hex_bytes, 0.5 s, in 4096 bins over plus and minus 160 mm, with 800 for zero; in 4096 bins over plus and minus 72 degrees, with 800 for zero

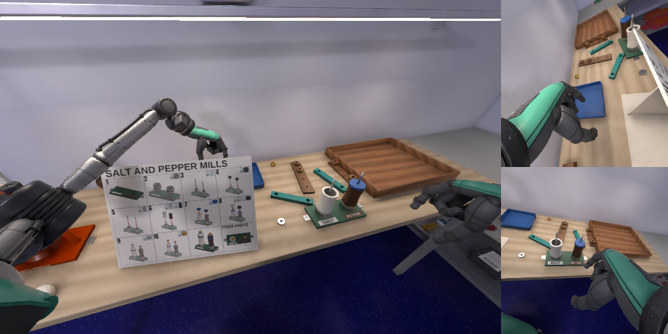R 356 297 206, -33 94 7, 22 0 98, 44, tips 15 7 124, 15 87 125, 6 44 74, -10 40 66, -21 39 59. L -133 340 488, 9 98 -15, -84 0 -54, 41, tips 15 -8 124, 15 -85 126, 6 -43 74, -10 -40 66, -22 -39 59. Base. Camera 507, -1 60 80, 100 2 0

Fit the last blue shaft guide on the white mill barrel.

8008008008008008008BA80080080080080080080080080080080080080080080080080080080080080091B8008008008008008008008008008008008008008008006EEA616FF
